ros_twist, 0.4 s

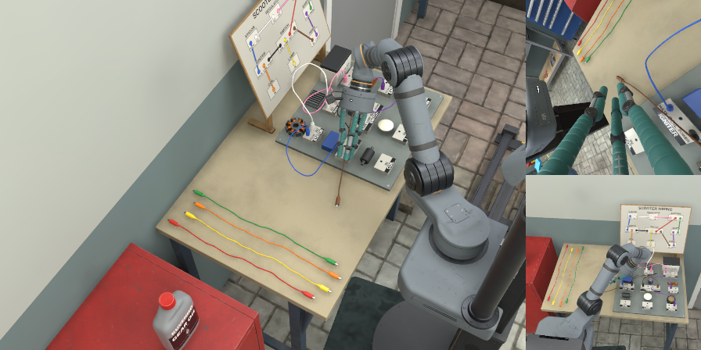R 459 -140 132, -14 66 -74, 99 2 -17, 24. Base. Camera 2 911 1653, 34 -46 -82, -85 -52 -6

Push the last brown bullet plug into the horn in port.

twist: {linear: {x: -0.003, y: 0.063, z: -0.200}, angular: {x: 0.03, y: 0.42, z: -0.16}}
gripper: {position: 0.024}
cmd_vel: {linear: {x: 0.000, y: 0.000}, angular: {z: 0.000}}
